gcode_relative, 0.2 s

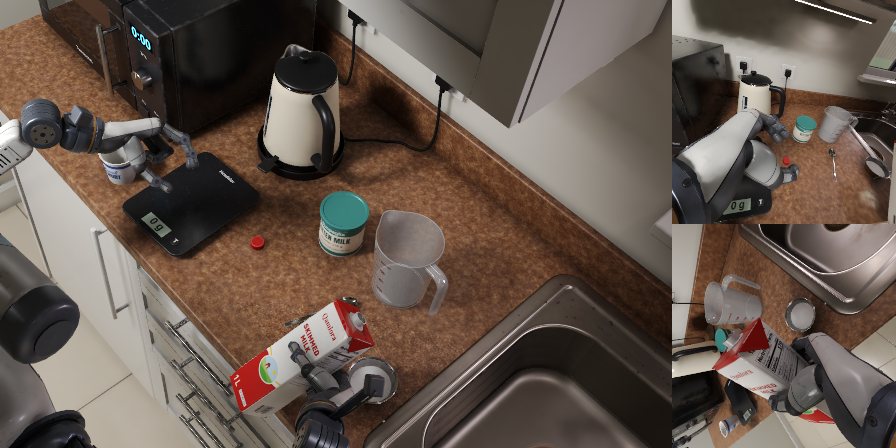R 452 -147 150, 28 94 -19, 55 -32 -77, 61, tips 12 10 124, 21 86 125, 4 87 126, -13 89 122, -27 88 110. L 473 215 228, 24 -73 -64, -97 -21 -12, 44, tips 15 -18 124, 24 -76 125, 6 -77 125, -10 -40 66, -21 -39 59. Camera 4 -556 1248, 46 41 -79, 74 -67 8

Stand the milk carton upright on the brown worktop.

T1 G91 G1 X-0.9 Y21.6 Z12.5 A-2.4 B-7.5 C1.4 S46.4
T2 G91 G1 X15.0 Y-8.6 Z-14.1 A6.6 B-0.1 C-4.6 S33.1
T2 M100 (thumb) 0.0 9.1 0.8
T2 M100 (index) 0.8 -6.3 0.8
T2 M100 (middle) 0.5 -5.1 0.8
T2 M100 (ring) -0.5 0.1 1.8
T2 M100 (little) -0.3 -1.0 0.1
